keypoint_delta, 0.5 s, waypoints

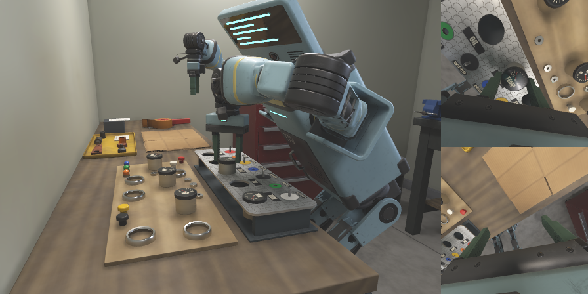R -111 75 1338, 0 100 0, 7 0 100, 110. L 19 228 818, 0 100 -1, -92 0 40, 53. Base. Camera 1152, 0 24 97, 100 0 0

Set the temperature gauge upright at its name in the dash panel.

R499500499500501500500500500 L499531499511499495490499504 B500500500
